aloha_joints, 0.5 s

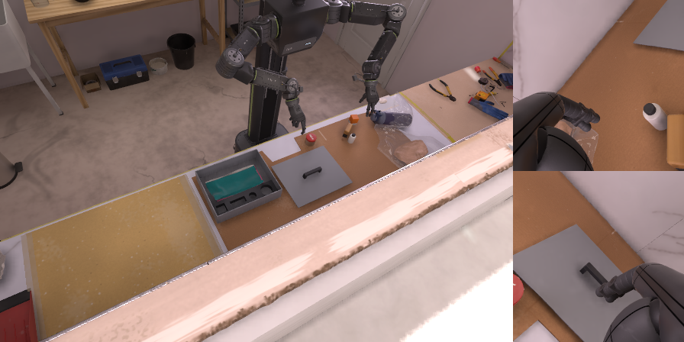R joints 100 58 -125 130 35 -59 89, 454 -191 162, 0 0 -100, 100 9 0, 81, tips 12 -10 103, 20 85 105, 6 89 105, -9 34 56, -18 33 50. L joints 101 56 -125 118 44 -44 70, 504 198 162, 0 0 -100, -97 26 0, 81, tips 12 11 103, 20 -89 104, 5 -89 106, -8 -34 55, -18 -33 50. Torso joints 837. Base. Camera 1207 -922 1248, -46 32 -83, 48 87 7
[1.764, 0.981, -2.177, 2.060, 0.776, -0.770, 1.223, 1.00, 0.012, 0.011, 0.103, 0.020, -0.089, 0.104, 0.005, -0.089, 0.106, -0.008, -0.034, 0.055, -0.018, -0.033, 0.050, 1.747, 1.007, -2.188, 2.275, 0.604, -1.026, 1.547, 1.00, 0.012, -0.010, 0.103, 0.020, 0.085, 0.105, 0.006, 0.089, 0.105, -0.009, 0.034, 0.056, -0.018, 0.033, 0.050, 0.837, 0.000, 0.000, 0.000]

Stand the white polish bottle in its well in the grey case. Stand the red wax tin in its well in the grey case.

[1.775, 0.890, -2.202, 1.943, 0.908, -0.608, 0.997, 0.97, 0.012, 0.007, 0.104, 0.020, -0.085, 0.106, 0.005, -0.085, 0.105, -0.008, -0.034, 0.055, -0.018, -0.032, 0.051, 1.749, 0.939, -2.189, 2.215, 0.644, -0.879, 1.384, 1.00, 0.012, -0.009, 0.103, 0.020, 0.088, 0.105, 0.006, 0.089, 0.105, -0.008, 0.034, 0.056, -0.017, 0.032, 0.050, 0.837, 0.000, 0.000, 0.000]
